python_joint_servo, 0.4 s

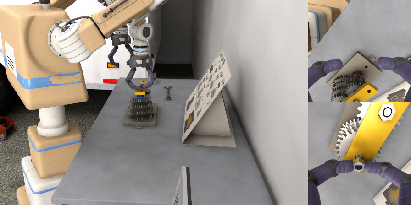R joints 124 12 -117 115 -60 20 -158, 334 -132 135, 0 0 -100, 98 -18 0, 12, tips 0 -16 129, 0 13 129. L joints 128 6 -115 102 -62 31 16, 362 95 180, 0 -1 -100, 99 17 -1, 48, tips 0 33 130, 0 -32 131. Torso joints 485. Base. Camera -274 -1220 562, 49 79 -36, 85 -52 1
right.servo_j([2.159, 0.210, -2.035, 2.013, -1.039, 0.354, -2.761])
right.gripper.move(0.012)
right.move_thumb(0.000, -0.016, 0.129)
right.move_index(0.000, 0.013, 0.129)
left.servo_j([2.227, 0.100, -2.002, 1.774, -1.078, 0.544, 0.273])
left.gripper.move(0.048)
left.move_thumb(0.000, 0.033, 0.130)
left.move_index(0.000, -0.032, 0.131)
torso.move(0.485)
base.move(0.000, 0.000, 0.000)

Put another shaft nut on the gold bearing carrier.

right.servo_j([2.117, 0.224, -1.979, 2.003, -1.105, 0.341, -1.989])
right.gripper.move(0.000)
right.move_thumb(0.000, -0.010, 0.127)
right.move_index(0.000, 0.004, 0.125)
left.servo_j([2.229, 0.100, -2.002, 1.771, -1.080, 0.548, 0.271])
torso.move(0.484)
base.move(0.000, 0.000, 0.001)
